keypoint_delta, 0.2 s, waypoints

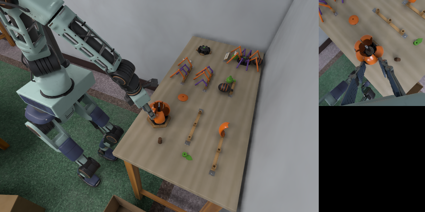R -42 663 532, 26 95 17, 57 -1 -82, 48. Base. Camera 1569, 1 76 65, 100 -1 0

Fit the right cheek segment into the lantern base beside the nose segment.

R500506500504499495497499504
